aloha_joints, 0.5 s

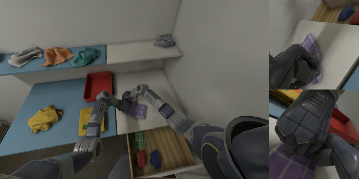R joints 10 36 -43 47 58 -53 -62, 551 -31 775, 1 1 -100, 38 93 1, 0, tips 16 44 124, 20 59 124, 3 52 125, -12 50 121, -27 51 109. L joints -16 30 8 49 37 -81 -113, 478 -6 774, 15 -11 -98, 37 93 -5, 0, tips 14 -31 123, 20 -45 124, 5 -47 124, -12 -47 122, -27 -49 109. Torso joints 665. Base. Head -10 52. Camera 110 -18 1519, 60 -10 -79, -17 -98 0
[-0.285, 0.518, 0.143, 0.864, 0.654, -1.415, -1.968, 0.00, 0.014, -0.031, 0.123, 0.020, -0.045, 0.124, 0.005, -0.047, 0.124, -0.012, -0.047, 0.122, -0.027, -0.049, 0.109, 0.175, 0.637, -0.751, 0.816, 1.013, -0.930, -1.086, 0.00, 0.016, 0.044, 0.124, 0.020, 0.059, 0.124, 0.003, 0.052, 0.125, -0.012, 0.050, 0.121, -0.027, 0.051, 0.109, 0.665, 0.000, 0.000, 0.000, -0.174, 0.906]

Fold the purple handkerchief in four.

[-0.283, 0.520, 0.145, 0.848, 0.657, -1.410, -1.976, 0.00, 0.020, -0.070, 0.105, 0.018, -0.026, 0.113, 0.005, -0.036, 0.119, -0.012, -0.047, 0.122, -0.027, -0.049, 0.109, 0.170, 0.636, -0.750, 0.799, 1.018, -0.924, -1.096, 0.00, 0.021, 0.080, 0.101, 0.020, 0.040, 0.116, 0.005, 0.039, 0.119, -0.013, 0.051, 0.121, -0.027, 0.052, 0.109, 0.664, 0.000, 0.000, 0.000, -0.174, 0.906]
